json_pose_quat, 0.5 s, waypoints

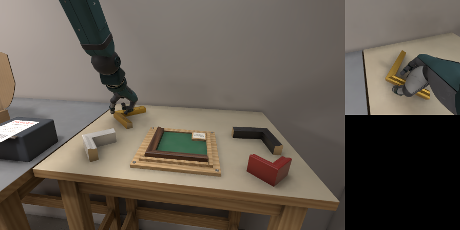R 696 96 36, 10 50 -86, 77 -58 -25, 23, tips 15 20 124, 15 73 125, 6 43 74. Camera 98 -302 296, 89 28 -36, 31 -95 2
{"arm": {"position": [0.696, 0.096, 0.036], "rotation": [0.215, -0.876, -0.402, -0.158], "gripper": 0.023, "thumb": [0.015, 0.020, 0.124], "index": [0.015, 0.073, 0.125], "middle": [0.006, 0.043, 0.074]}}

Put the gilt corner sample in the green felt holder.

{"arm": {"position": [0.696, 0.096, 0.024], "rotation": [0.215, -0.876, -0.403, -0.159], "gripper": 0.012, "thumb": [0.016, 0.029, 0.124], "index": [0.015, 0.067, 0.125], "middle": [0.006, 0.044, 0.074]}}
